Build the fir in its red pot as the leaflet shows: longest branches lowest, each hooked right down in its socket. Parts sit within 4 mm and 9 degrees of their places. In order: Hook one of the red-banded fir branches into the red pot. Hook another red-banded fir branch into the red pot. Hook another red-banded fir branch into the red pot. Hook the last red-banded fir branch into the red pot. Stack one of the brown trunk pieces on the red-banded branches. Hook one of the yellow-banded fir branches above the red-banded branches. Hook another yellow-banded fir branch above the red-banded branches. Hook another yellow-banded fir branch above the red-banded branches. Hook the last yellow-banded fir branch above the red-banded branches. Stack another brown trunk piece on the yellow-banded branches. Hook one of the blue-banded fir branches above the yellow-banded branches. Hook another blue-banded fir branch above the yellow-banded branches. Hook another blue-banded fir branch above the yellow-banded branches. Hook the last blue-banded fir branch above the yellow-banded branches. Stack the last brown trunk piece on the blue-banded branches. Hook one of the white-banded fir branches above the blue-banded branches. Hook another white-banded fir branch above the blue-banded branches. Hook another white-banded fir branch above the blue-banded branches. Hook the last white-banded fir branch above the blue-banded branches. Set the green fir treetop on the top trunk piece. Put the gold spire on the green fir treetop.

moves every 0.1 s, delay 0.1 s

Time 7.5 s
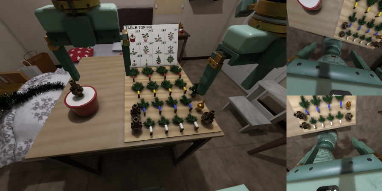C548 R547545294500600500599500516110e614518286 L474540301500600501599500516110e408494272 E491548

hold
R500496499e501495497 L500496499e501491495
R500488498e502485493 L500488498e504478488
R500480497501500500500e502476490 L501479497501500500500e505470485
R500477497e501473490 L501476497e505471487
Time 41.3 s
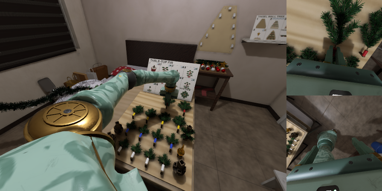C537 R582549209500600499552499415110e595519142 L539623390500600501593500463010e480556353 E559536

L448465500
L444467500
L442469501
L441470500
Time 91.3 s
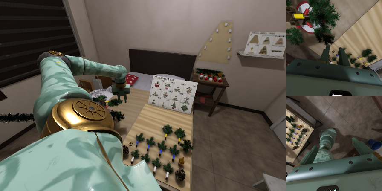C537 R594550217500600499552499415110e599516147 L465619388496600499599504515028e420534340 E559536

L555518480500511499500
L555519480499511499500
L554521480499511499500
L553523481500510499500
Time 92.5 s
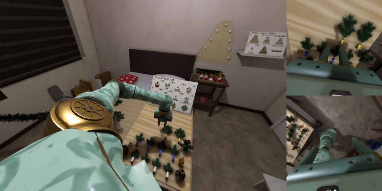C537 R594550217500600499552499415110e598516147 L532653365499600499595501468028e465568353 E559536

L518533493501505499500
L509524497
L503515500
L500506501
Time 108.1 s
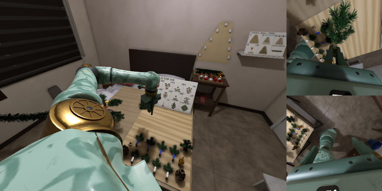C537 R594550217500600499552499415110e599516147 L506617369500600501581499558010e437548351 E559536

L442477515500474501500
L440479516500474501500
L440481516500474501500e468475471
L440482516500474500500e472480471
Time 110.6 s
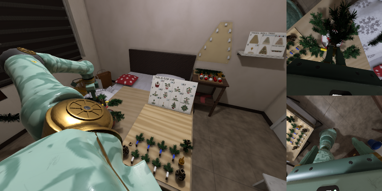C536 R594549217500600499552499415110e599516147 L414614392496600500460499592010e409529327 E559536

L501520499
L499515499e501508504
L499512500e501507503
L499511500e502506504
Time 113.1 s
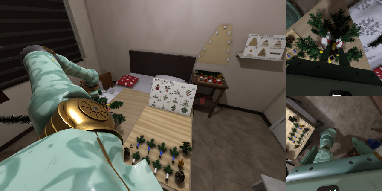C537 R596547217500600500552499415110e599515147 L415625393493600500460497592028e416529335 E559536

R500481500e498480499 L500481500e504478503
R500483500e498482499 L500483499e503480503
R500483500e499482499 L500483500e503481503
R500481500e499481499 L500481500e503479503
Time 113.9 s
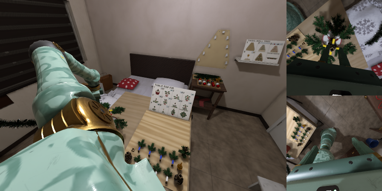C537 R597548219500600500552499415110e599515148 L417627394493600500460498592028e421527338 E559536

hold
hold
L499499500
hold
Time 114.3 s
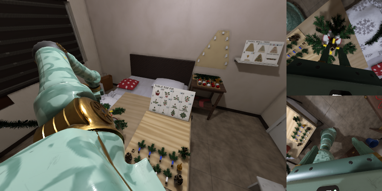C537 R598550219500600499552499415110e599515148 L417628394493600500460498592028e422526339 E559536

E499505
E496522
E491543
E489552
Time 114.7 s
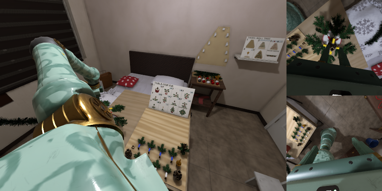C539 R598549220500600499553499415110e600514149 L416627394493600500459498591028e421525339 E558539

E492541
L500499500499500500500
hold
hold
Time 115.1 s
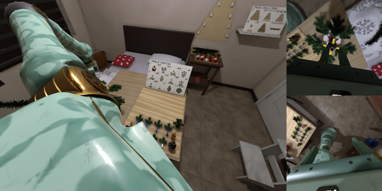C549 R598545225500600499555499417110e602510154 L410623393493600499456498590028e417522338 E556548

hold
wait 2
L504496495500500500513
L510494490500502500500
L520497479500507500500
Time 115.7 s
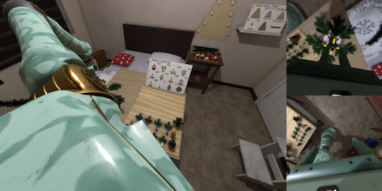C549 R598545225500600499556499417110e602510154 L411622392493600498456498590028e417521338 E556549

L530504469500512500500
L536511463499520500500
L540516460499527499500
L541520459498529499500
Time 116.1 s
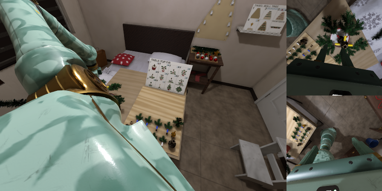C549 R598545225500600499555499417110e602510155 L422624380492600500474498597041e418513336 E556549

L540523459498530499500e506505507
L539526459498530499500e504513509
L539528460499530498500
L537530462499530498500
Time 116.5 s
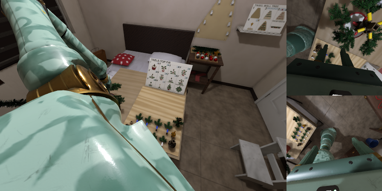C549 R598545225500600499555499417110e602510154 L439634363493600500518501598041e421515338 E556549

L537533463499530498500
L535536465499530498500
L532539468499530498500
L528542471499530498500
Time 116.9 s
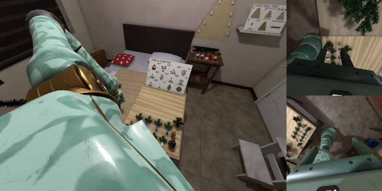C549 R598545225500600499556499417110e602510154 L455648348496600501559501581041e423530344 E556549

L524544475499528498500
L518541482500522498500
L511536489500516499500
L505526494500510499500
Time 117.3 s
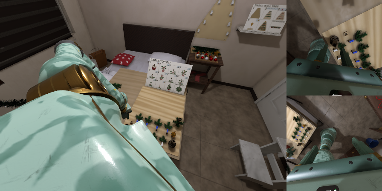C549 R598545225500600499556499417110e602510154 L466667337499600501586500551041e428552347 E556549

L502517497
L501508499500501500500
hold
hold
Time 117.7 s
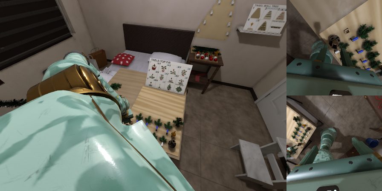C549 R598545225500600499555499417110e602510154 L467676336500600500590500543041e430560346 E556549

hold
L500506501
L500512501500499499500
L500516501
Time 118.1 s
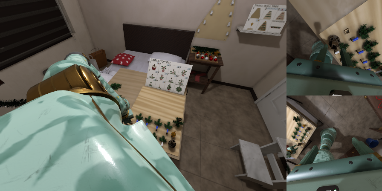C549 R598545225500600499555499417110e602510155 L468677336500600500590500543041e431561346 E556549

L500517500
L500516500
L500512500
L500506500
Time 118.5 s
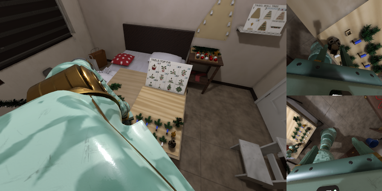C549 R598545225500600499556499417110e602510154 L468684336500600500590500544041e432566345 E556549

hold
hold
L499499500500500500460
hold
hold
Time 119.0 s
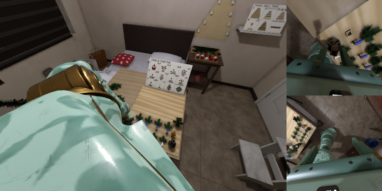C549 R598545225500600499555499417110e602510154 L467685336500600500590500544039e433568344 E556549

hold
hold
hold
L500493500
L500484500
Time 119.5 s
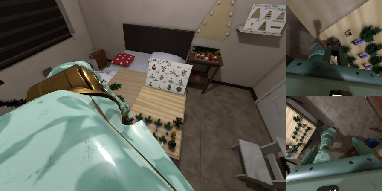C549 R598545225500600499556499417110e602510154 L467685336500600500590500544018e433567344 E556549

L500473500
L500464500
L498453502
L496444505
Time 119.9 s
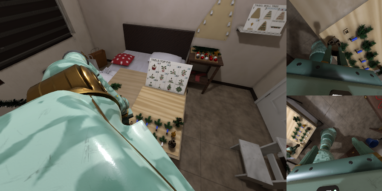C549 R598545225500600499555499417110e602510154 L467672336500600500590499544018e430559346 E556549

L492440509
L490440513499500500500
L486442518e488439487
L482445523e489440481
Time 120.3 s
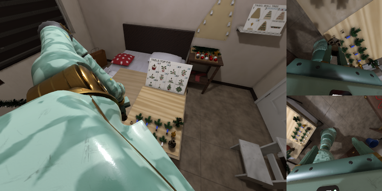C549 R598545225500600499555499417110e602510155 L464647341500600500590500544018e424535346 E556549

L478449529
L475454534
L471461539500500499500e497461479
L468467544e491477480
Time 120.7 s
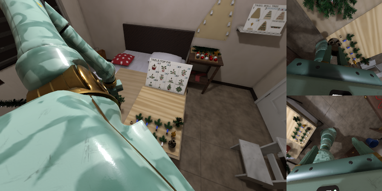C549 R598545225500600499555499417110e602510155 L454625353500600499590500544018e422510337 E556549

L465473547e487493484
L463479548e487504490
L462486549e489513497
L462492550e493519504
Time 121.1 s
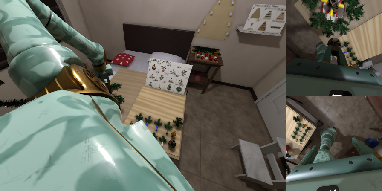C549 R598545225500600499556499417110e602510155 L439615373501600499590499544018e417506330 E556549

L462498550e497526511
L463503549
L467507544
L472509536
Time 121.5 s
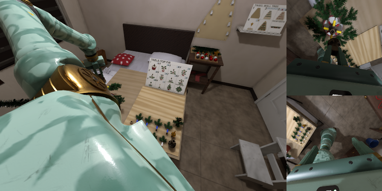C549 R598545225500600500556499417110e602510154 L423614394502600498590499544018e415517334 E556549

R500500500 L481509524
L489507514
L495504506
hold
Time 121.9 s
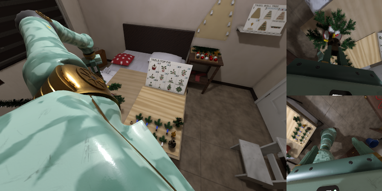C549 R598545225500600499556499417110e602510154 L416617403502600498590499544018e418527340 E556549

hold
hold
L502502493
L505503487
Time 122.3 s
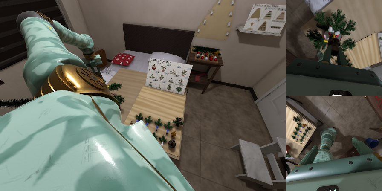C549 R598545225500600499555499417110e602510155 L416618403501600499590500544018e418528340 E556549

L505504485500500501500
L504505487
L503503493
hold
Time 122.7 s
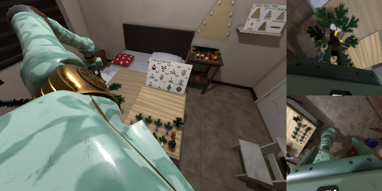C549 R598545225500600499556499417110e602510155 L418620397500600499590501544018e417524339 E556549

hold
L500500499
hold
hold
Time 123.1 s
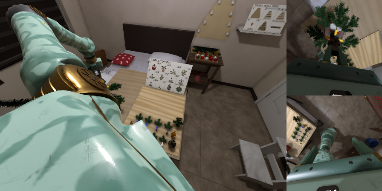C549 R598545225500600499556499417110e602510155 L418620397500600499590501544018e417524338 E556549

L500502500
L500504500
L500505500
L499505500
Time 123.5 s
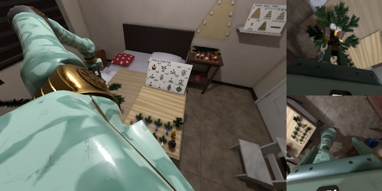C549 R598545225500600499556499417110e602510155 L418621397500600499590501544018e417524339 E556549

L499505500
L500505500
L500505500
L500505500
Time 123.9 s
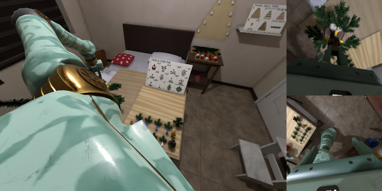C549 R598545225500600499555499417110e602510155 L418624397500600499590501544018e417526339 E556549

L500505499
L500505499
L500505500
L500505500
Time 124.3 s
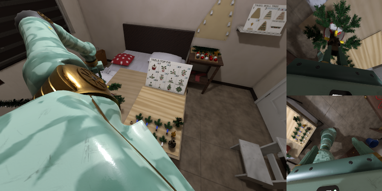C549 R598545225500600499555499417110e602510155 L418626397500600498590501544018e418527340 E556549

L500505500
L500505500
L500500500
hold
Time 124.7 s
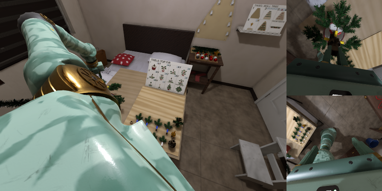C549 R598545225500600500556499417110e602510155 L417627397500600499590500544018e418529341 E556549

hold
hold
hold
hold
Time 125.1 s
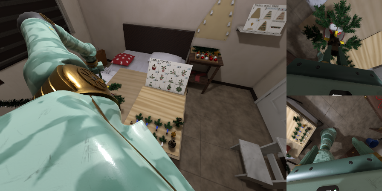C549 R598545225500600499555499417110e602510155 L418627397500600499590501544018e418528340 E556549

hold
L500500500500500500516
hold
hold
L499499500
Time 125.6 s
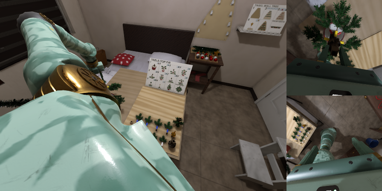C549 R598545225500600499556499417110e602510155 L418627397500600499590501544034e418528340 E556549

hold
hold
L500495500
L500488500
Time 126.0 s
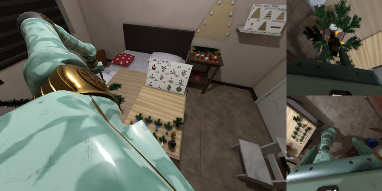C549 R598545225500600499556499417110e602510155 L418627397500600499590501544034e418528340 E556549

L504483497
L510482492
L522488485500502500500
L537499476500506500500
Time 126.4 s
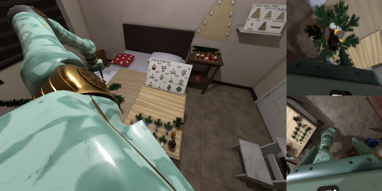C549 R598545225500600499555499417110e602510155 L420621396500600499590501544034e417523338 E556549

L548510469500510500500
L551517466500512500500
L551523465499514499493
L550527466499515499500
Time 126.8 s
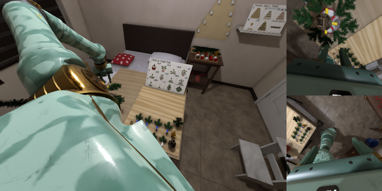C549 R598545225500600499555499417110e602510155 L438624384499600500595501532034e418518338 E556549

L549531468500514499500
L548534469500514499500
L545538470500515499500
L542541472500515500500
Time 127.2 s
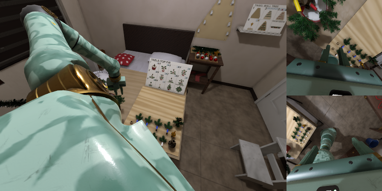C549 R598545225500600499556499417110e602510155 L459638370499600499599501511027e423527343 E556549

L539545474500515500500
L536549476501514499500
L531552480501514499500
L526556483501515500500
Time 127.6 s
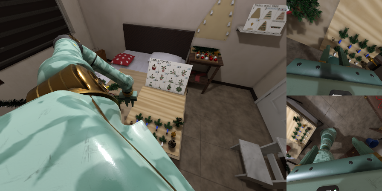C549 R598545225500600499556499417110e602510155 L476657359500600499599500489027e429549348 E556549

L519556487501514500500e525549496
L511551492501511500500
L506539497501507499500
L502527498
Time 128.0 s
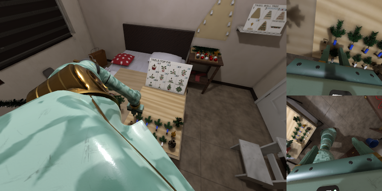C549 R598545225500600499555499417110e602510155 L485681354499600500595500470027e439570346 E556549

L499515500501501500500
hold
hold
hold
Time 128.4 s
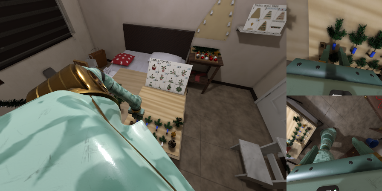C549 R598545225500600499555499417110e602510155 L486689353500600500594500467027e442576344 E556549

L500500500
L500501500
L500506500
L499512500
L499517499
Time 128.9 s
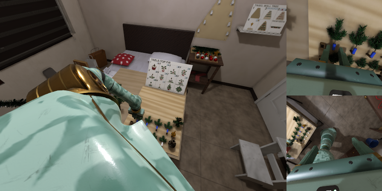C549 R598545225500600499556499417110e602510155 L486690353500600500594500467027e443577344 E556549

L500518499
L500515500
L500511500
L500506500
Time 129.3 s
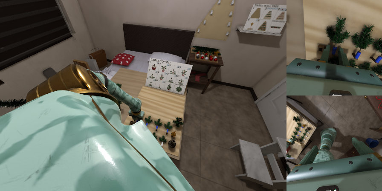C549 R598545225500600499556499417110e602510155 L485697353500600500594500467027e446582342 E556549

hold
hold
L500500500500500500472
hold
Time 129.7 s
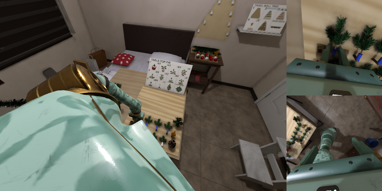C549 R598545225500600499556499417110e602510155 L485698353500600500594500467027e447584341 E556549

hold
hold
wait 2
L500492500
L499482500
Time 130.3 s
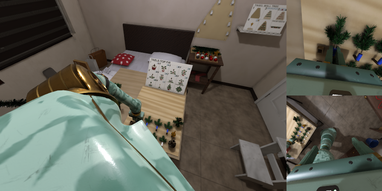C549 R598545225500600499556499417110e602510155 L485699353500600500594500467010e447584341 E556549

L498469501
L497458502
L494448504
L491443507499500500500
